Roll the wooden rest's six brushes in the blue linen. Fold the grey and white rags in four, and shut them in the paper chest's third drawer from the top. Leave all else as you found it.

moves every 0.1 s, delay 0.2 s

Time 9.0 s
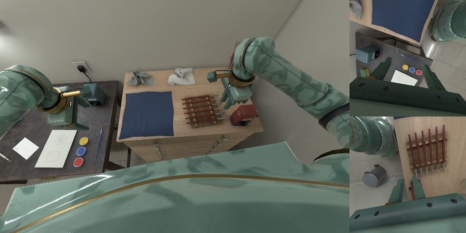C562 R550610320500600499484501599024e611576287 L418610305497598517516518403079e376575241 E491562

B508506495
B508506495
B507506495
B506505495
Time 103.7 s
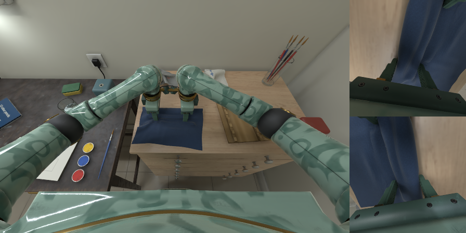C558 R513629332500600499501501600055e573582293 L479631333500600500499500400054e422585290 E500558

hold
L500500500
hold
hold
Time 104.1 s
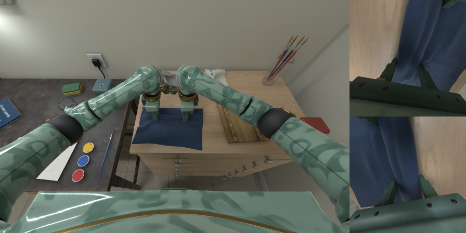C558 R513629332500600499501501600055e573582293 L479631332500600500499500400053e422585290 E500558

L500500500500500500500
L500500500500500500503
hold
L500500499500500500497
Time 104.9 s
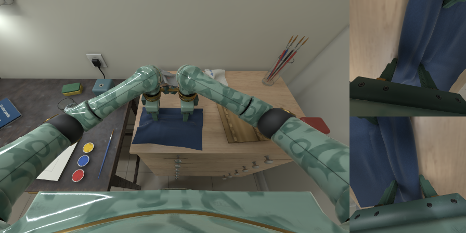C558 R513629332500600499501501600055e573582293 L479631332500600500499500400053e422585290 E500558

hold
L500500500500500500503
hold
hold
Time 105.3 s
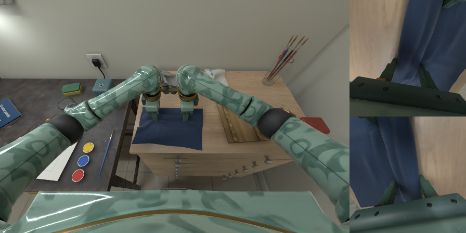C558 R513629332500600499501501600055e573582293 L479631332500600500499500400053e422585290 E500558

L500500499501500500497
hold
hold
L500500500
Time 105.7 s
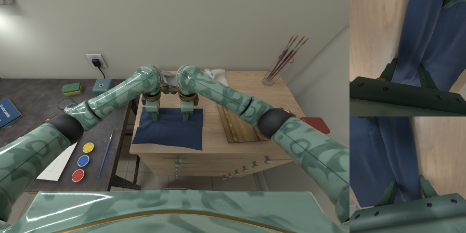C558 R513629332500600499501501600055e573582293 L479631332500600500499500400053e422585290 E500558

hold
hold
hold
hold
hold
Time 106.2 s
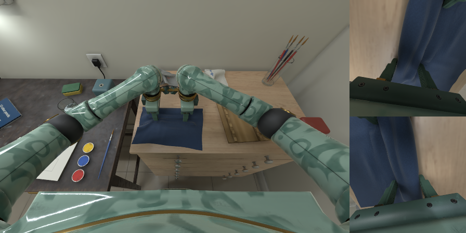C558 R513629332500600499501501600055e573582293 L479631332500600500499500400053e422585290 E500558

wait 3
R500500499500500500497 L500500500500500500497
hold
R500500500500500500497 L500500500500500500497
R500499500
hold
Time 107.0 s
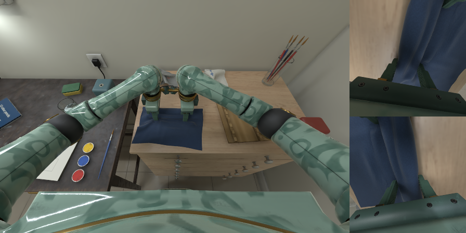C558 R513629332500600499501501600049e573582293 L479631332500600500499500400047e422585290 E500558

hold
R500500500501500500497 L500500499500500500497
hold
R500500499500500500497
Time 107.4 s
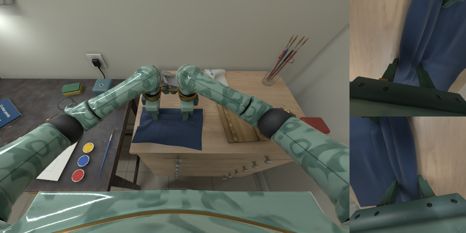C558 R513629332500600500501500600047e573582293 L479631332500600500499500400044e422585290 E500558

L500500500
hold
R500499500500500500497 L500500500501500500497
hold
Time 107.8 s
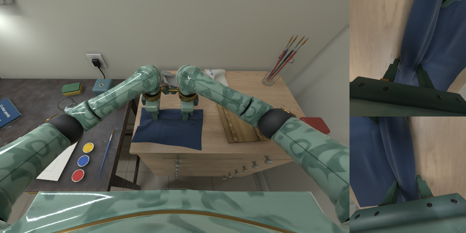C558 R513629332500600500501500600044e573582293 L479631332500600499499499400044e422585290 E500558

R500499500500500500497 L500500500500500500497
hold
R500500500500500500497 L500500500500500500497
hold
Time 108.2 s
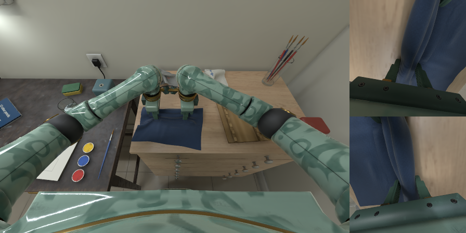C558 R513629332500600500501500600038e573582293 L479631333500600500499500400038e422585290 E500558

R500500499500500500497 L500500499501500500497
hold
L500500500500500500497
hold
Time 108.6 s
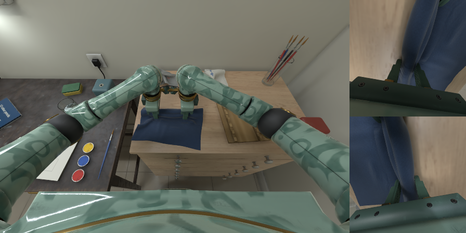C558 R513629332500600500501500600034e573582293 L479631332500600500499500400033e422585290 E500558

hold
hold
L500500500500500500497
hold
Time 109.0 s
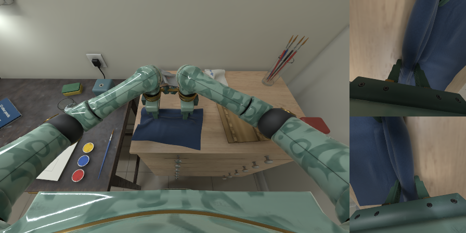C558 R513629332500600500501500600034e573582293 L479631332500600500499500400031e422585290 E500558

hold
hold
hold
hold
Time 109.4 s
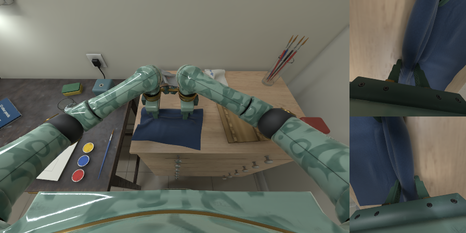C558 R513629332500600500501500600034e573582293 L479631332500600499499499400031e422584290 E500558

R500497501507500500500 L500498502508499500500
R500495503514500500500 L500495503515499500500
R500493503518499500497 L500492503518500500500
R500492503518499500500 L500492503518500500497
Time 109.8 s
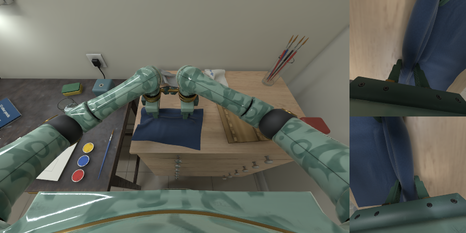C558 R513628332500600506501494600034e574582292 L479630333500600506499506400030e421585289 E500558

R500494503517500500497 L500494503517500499497
R500496503516500500500 L500496502516500499500
R500497503515500500497 L500497502515500500497
R500497502515500500500 L500498503515500500500
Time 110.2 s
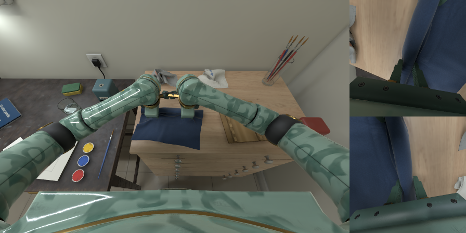C558 R513626334500595531501469595029e578585289 L479627334501595531499531405026e417588285 E500558

R500497502515500500497 L501497503515500500497
R500497502515500500500 L500497502515500500500
R500497502515500500497 L500497502515500500497
R500497502515500500500 L500497502515500500500
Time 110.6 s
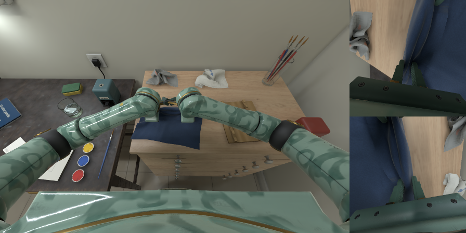C558 R513625335500586551501449586023e581588286 L479626336500586551499551414020e414591281 E500558

R500497502515500500497 L500497502515500500497
R500498502514500500500 L500497502515500500500
R500499501509500500497 L500499501509500500497
hold
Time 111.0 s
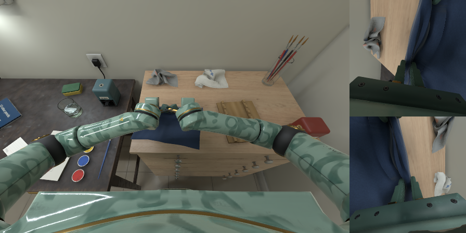C558 R513623336500573568501432573017e583590283 L479625337500573568500568427014e411592277 E500558

R500499500500500500497 L500500500500500500497
hold
hold
hold
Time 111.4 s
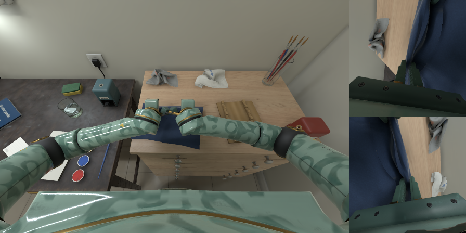C558 R513623336500570572501428570013e583591282 L479625337500569572500572431011e410593276 E500558

hold
R500502497492500500500 L500501497492500500500
R500504495485500500500 L500503495485500500500
R500505494481500500500 L500504494481500500500
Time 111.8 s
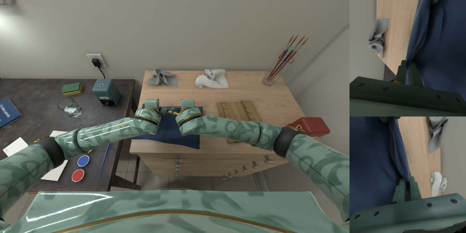C558 R513623336500570571501429570013e583591282 L479625337500570571500571430011e410593276 E500558

R500505494482499500500 L499503494482500500500
R500502496488499500500 L499501495488500500500
R500499498496500499506 L500499498496500500508
hold
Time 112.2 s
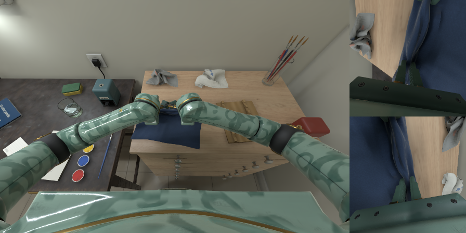C558 R513625334500586551501449586013e581590284 L479627334501586552499552414011e413592278 E500558

R500499499500500500509 L500499500500499500517
R500498500 L500498500
R500497499 L500497499
R500491494498500500500 L500491494498500500500
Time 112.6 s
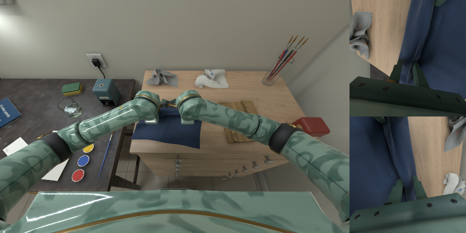C558 R513625334500587550500450587028e581589285 L479626334500587550500550413028e414592279 E500558

R500485489495500500500 L499485489495500500500
R500482487494500500500 L500482486494501500500
R500483487495500500503 L500483487495501501503
R500489491497500500500 L500490491497500501500
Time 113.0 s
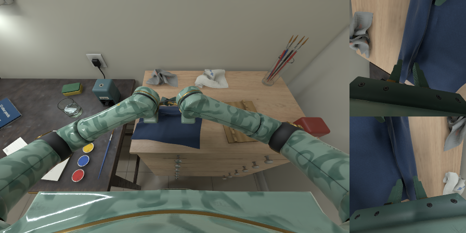C558 R513621331500589546501454589028e581589285 L479622331501589546500546411028e414592280 E500558

hold
hold
hold
L500499500
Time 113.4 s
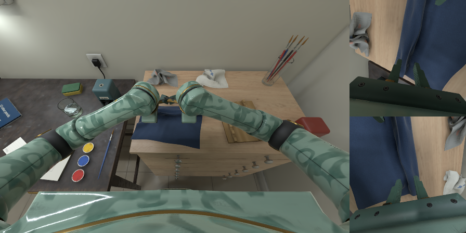C558 R513617328500590543500457590031e580588286 L479619328500590543499543410031e415591281 E500558

hold
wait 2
R499502489495502500500 L498502491495501500500
R498505478490503500500 L496505483490501500500
R497506473488504501500 L494506479488502500500
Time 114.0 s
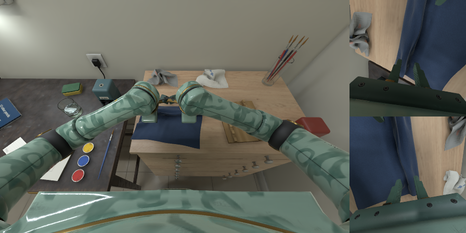C558 R513617328500591542501458591031e580588286 L479619328500591542499542409031e415591281 E500558

R498506473488504501500 L493506479488502501500
R498505473488504501500 L493506478487502501500
R498505473487504501500 L494506478487502501500
R498505473487503500500 L494506479488502500500
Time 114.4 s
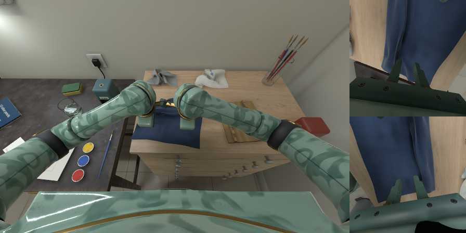C558 R512620317501596526506474596031e579588287 L477621319500596526496526404031e412590281 E500558

R498505473488503500500 L494506479488501500500
R498505473488504501500 L494505479488501501500
R498505474488504501500e500502498 L494505480489502501500
R499503483 L497503488493501500500
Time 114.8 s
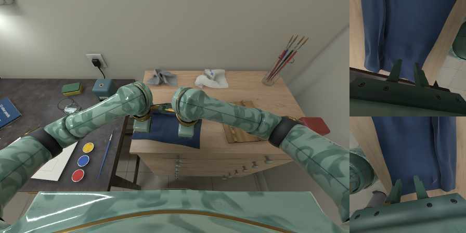C558 R511622306501600509512491599031e579586288 L474624310501600509494509401031e409588281 E500558

R499501493497501500500 L499501495
L500499499499500500500
hold
hold
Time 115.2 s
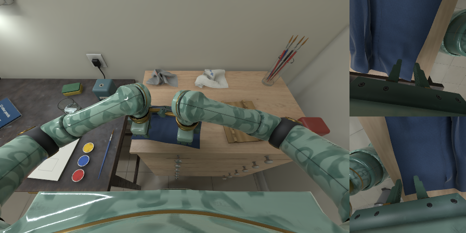C558 R510623300500600500515500599031e579586288 L473625306500600500493501400031e407587281 E500558

R500504501 L500505500
R500509502 L500509501
R500511503 L500511501
R500510503 L500510501e504510492
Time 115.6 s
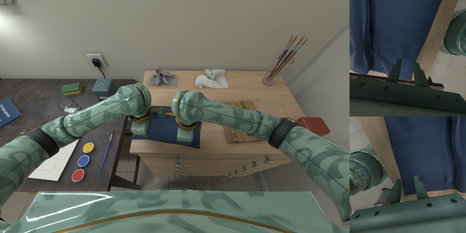C558 R510625300500600500515500599031e579587288 L473626306500600500493500400031e407587281 E500558

R500508502 L500508500
R500505500 L500505500
R500503500 L500503500
R500503499 L500503500
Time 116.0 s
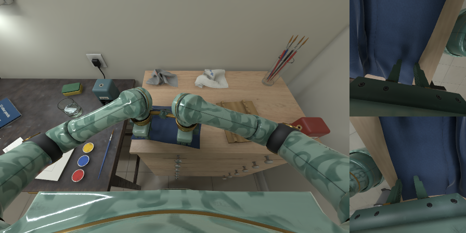C558 R510629301500600500515500599031e579590285 L473630307500600500493500400031e409591278 E500558

R500503499 L500503500
R500503500 L500504499500500500497
R500502500 L500504499500500500496
R500502500500500500497 L500504500500500500509
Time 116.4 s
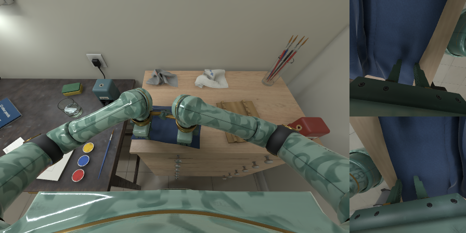C558 R510630301500600500515500599031e579591284 L473631307500600500493500400031e409591278 E500558

R500502500500500500496 L500504500500500500490
L500504500501500500509
R500502500500500500503
hold
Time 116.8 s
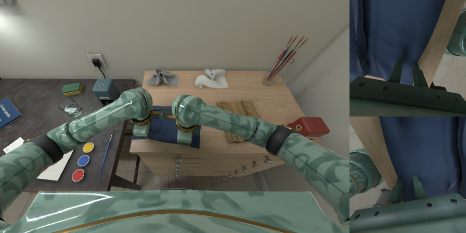C558 R510630302500600500515500599027e579591284 L473631307500600499492500400022e409591278 E500558

hold
R500502500500500500496 L500504500500500500496
R501502501 L500504501
R501502502500500500497 L500504502500500500496
